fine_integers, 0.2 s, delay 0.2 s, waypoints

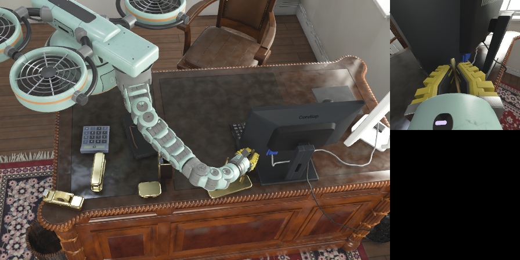R 737 113 171, 9 97 -24, 99 -8 6, 4. Camera 1015 -814 1503, -31 53 -79, 80 59 8
73743,11337,17121,-14356,-13803,-11842,445

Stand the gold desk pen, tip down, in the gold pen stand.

73762,11551,17021,-14269,-13705,-11931,0
